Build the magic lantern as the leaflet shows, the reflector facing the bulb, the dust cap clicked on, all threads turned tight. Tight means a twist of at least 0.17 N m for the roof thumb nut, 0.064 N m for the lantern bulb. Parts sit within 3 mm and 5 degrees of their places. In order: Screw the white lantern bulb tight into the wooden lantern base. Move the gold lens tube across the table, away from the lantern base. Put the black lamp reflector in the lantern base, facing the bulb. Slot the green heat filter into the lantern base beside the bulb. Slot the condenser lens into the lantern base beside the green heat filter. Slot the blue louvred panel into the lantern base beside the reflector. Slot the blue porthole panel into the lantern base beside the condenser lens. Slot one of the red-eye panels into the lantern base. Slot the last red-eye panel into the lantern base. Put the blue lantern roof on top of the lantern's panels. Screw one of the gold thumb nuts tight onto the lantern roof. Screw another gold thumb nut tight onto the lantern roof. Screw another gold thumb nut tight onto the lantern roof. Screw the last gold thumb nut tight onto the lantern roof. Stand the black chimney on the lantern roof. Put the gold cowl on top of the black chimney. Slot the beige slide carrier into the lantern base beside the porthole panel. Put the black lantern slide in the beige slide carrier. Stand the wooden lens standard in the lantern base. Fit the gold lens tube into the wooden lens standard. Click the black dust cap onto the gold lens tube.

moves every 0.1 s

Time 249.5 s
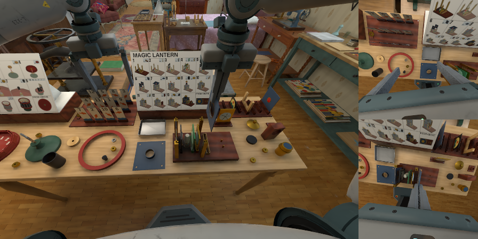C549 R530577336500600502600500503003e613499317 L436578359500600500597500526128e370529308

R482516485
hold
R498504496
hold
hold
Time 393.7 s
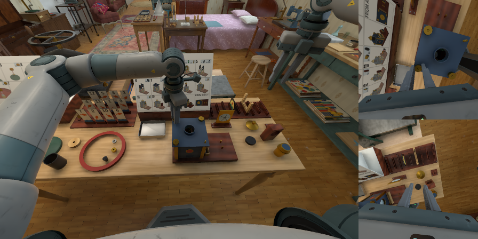C549 R604581373500600500594500465034e645525299 L495616348500600500541500409023e411552334

hold
hold
L499499498500498500500
L499499498501486500500
L499499498501471500500
L499499499500453500500
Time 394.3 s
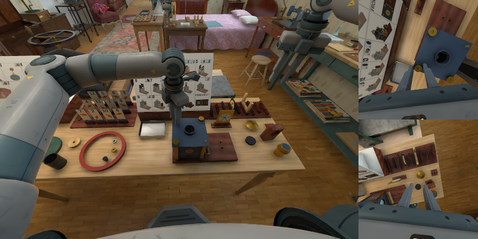C549 R604581373500600500594500465034e645525299 L495616348500600501556501417034e411552334

L499499499500439499500
L499499499500430499500e502498500
L499499499500426499500
L499499499500424499500
L499499499500424499500
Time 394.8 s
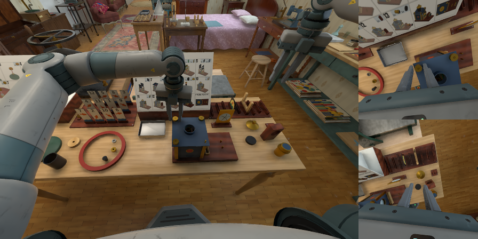C549 R604580373500600500594500465034e645525299 L495615348500600501600500498034e411550334

L499499499500423499500
L499499499500423500500
L499499499500423500500
L500499499500424499500
L500499499500424499500e500498500
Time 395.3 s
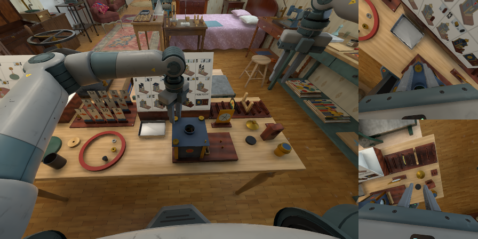C549 R604580373500600500594500465034e645525299 L495615348500600500552500585034e412550334

L499499499500424499500
L499499499500423499500
L499499499500423500500
L499499498500423500500
L499499498500424500500
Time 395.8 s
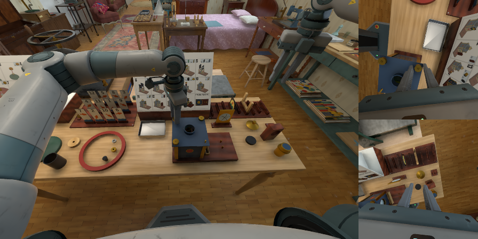C549 R604580373500600500594500465034e645525299 L495615348500600500453500588034e412549334

L499499499501424500500
L499499499501424499500
L499499499501424499500e501496500
L499499499500424499500
L499499499500423499500
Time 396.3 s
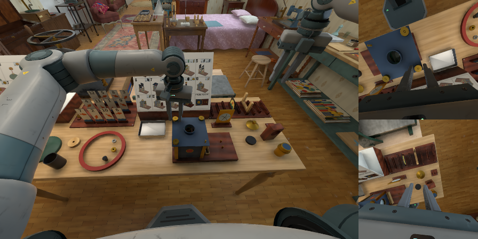C549 R604580373500600500594500465034e645525299 L495615348500600501401500515034e411548334

L499499499500423499500
L499500498500423500500
L499500498500425500500
L499499499500433500500
L499499499500444500500
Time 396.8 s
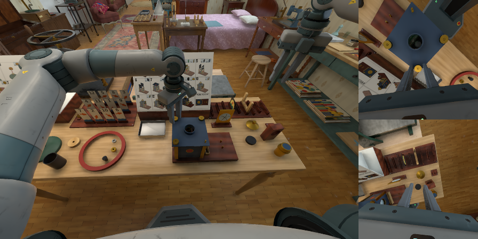C549 R604580373500600500594500465034e645525299 L495615348500600501436500423034e412548334

L499499499500463500500
hold
hold
L499499499500497499466
hold
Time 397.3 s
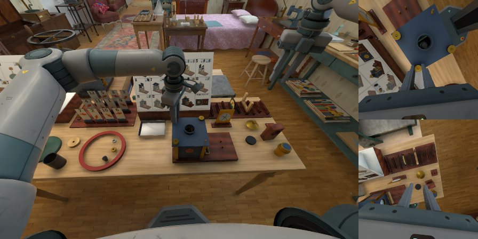C549 R604580373500600500594500465034e645525299 L495615348500600500464500407022e412547334

hold
L499499498500500500500
L499499498500503500500
L499499498500514500500
L499499498500529500500
L499499498500547500500
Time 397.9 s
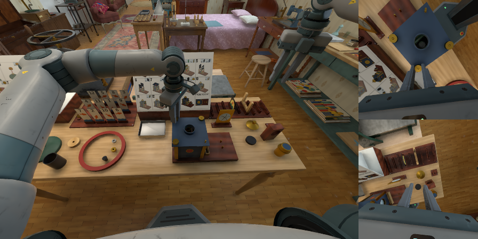C549 R604580373500600500594500465034e645525298 L495615348500600500449500414022e411548334

L499499498500562500500e501499500
L499499498500571501500
L499499498500575501500
L499499498500576501500
L499499498500577501500
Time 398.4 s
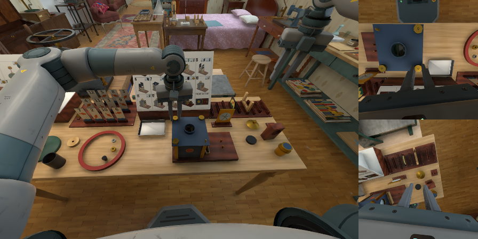C549 R604579373500600500594500465034e645525298 L495614348500600500400500492022e411547334

L499499498500577501500
L499499498500577501500
L499499498500577501500
L499499498500577501500
L499499498500577501500e501501501
